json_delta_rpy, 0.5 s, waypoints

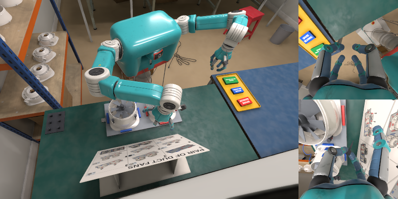R 533 -269 147, -11 -4 -99, 41 -91 -1, 7, tips 0 -10 123, 75 0 122, 0 10 123, -75 0 122. L 453 196 180, 0 -1 -100, -6 -100 1, 31, tips 0 22 123, 22 0 123, 0 -22 123, -22 0 123. Base. Camera 724 -495 764, -41 35 -84, 56 83 6

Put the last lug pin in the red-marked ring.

{"right": {"position": {"x": 0.0, "y": 118.9, "z": -10.8}, "rotation": {"roll": -6.4, "pitch": 13.8, "yaw": -0.9}, "grip": 0.00, "thumb": {"thumb_x": 0.0, "thumb_y": 10.6, "thumb_z": -5.7}, "index": {"index_x": -0.1, "index_y": 0.0, "index_z": 0.1}, "middle": {"middle_x": 0.0, "middle_y": -15.0, "middle_z": -9.0}, "ring": {"ring_x": 0.1, "ring_y": 0.0, "ring_z": -0.4}}, "left": {"position": {"x": -0.5, "y": -0.3, "z": 0.2}, "rotation": {"roll": -0.3, "pitch": -0.1, "yaw": 0.5}, "grip": 0.25, "thumb": {"thumb_x": 0.0, "thumb_y": 0.3, "thumb_z": -0.8}, "index": {"index_x": 0.8, "index_y": 0.0, "index_z": -0.2}, "middle": {"middle_x": 0.0, "middle_y": -0.1, "middle_z": -0.6}, "ring": {"ring_x": 0.0, "ring_y": 0.0, "ring_z": -0.3}}}
